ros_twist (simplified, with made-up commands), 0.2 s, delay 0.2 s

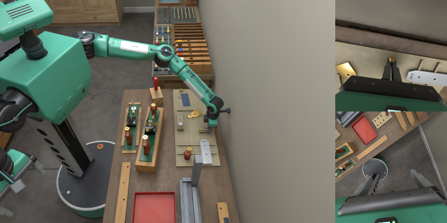R 376 -439 522, 0 0 -100, 0 -100 0, 110. L 752 313 42, 0 0 -100, 38 -92 0, 4. Base. Camera 825 -511 1116, -25 61 -76, 93 37 -1

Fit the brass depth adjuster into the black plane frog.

right_twist: {linear: {x: 0.002, y: 0.000, z: -0.001}, angular: {x: 0.00, y: 0.00, z: 0.00}}
right_gripper: {position: 0.110}
left_twist: {linear: {x: -0.049, y: -0.024, z: 0.110}, angular: {x: -0.04, y: -0.11, z: -0.24}}
left_gripper: {position: 0.000}
cmd_vel: {linear: {x: 0.000, y: 0.000}, angular: {z: 0.00}}
